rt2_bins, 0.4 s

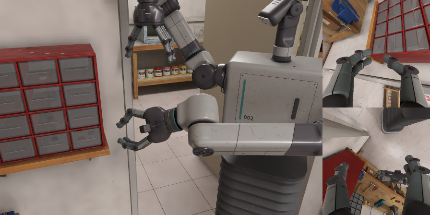R 331 -363 1428, 0 0 -100, 0 100 0, 126, tips 0 -75 146, 12 74 147, -12 74 147. L 501 -356 1246, 8 -91 -42, -31 -42 85, 25, tips 0 24 146, 12 -18 146, -12 -18 146. Camera 1021 12 1607, -82 -40 -41, -44 90 0

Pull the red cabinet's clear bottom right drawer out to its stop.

0 128 128 128 128 128 128 0 128 128 128 128 128 128 128 128 128 128 79 103 82 108 159 235 128 123 126 128 133 127 128 133 127
